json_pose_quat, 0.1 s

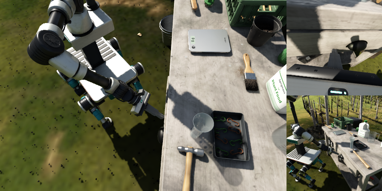R 652 62 742, 70 40 -59, 50 -87 0, 0. Camera 892 -183 1638, -40 25 -88, 61 79 -6
{"arm": {"position": [0.652, 0.062, 0.742], "rotation": [0.115, -0.862, -0.232, -0.436], "gripper": 0.000}}

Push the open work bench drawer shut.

{"arm": {"position": [0.687, 0.095, 0.742], "rotation": [0.116, -0.861, -0.227, -0.439]}}
